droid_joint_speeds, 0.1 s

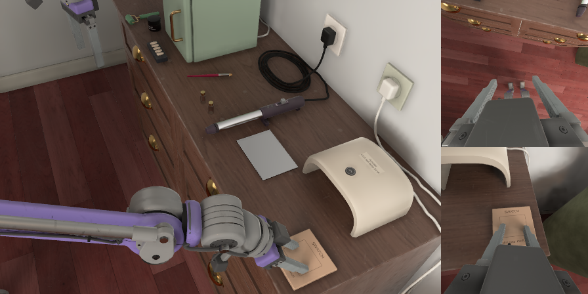R joints 34 53 99 13 42 -12, 656 -632 22, 58 -29 -76, -45 -89 0, 40. L joints -18 46 61 -3 81 18, 584 -15 196, 0 0 -100, 0 -100 0, 80. Torso joints 237. Camera 299 -804 735, 45 50 -74, 76 -65 1

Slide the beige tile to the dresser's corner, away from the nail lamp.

[0.00, -0.11, -0.11, 0.00, 0.00, -0.01, 0.50, 0.01, -0.06, 0.05, 0.00, -0.01, -0.01, 0.00, 0.000]
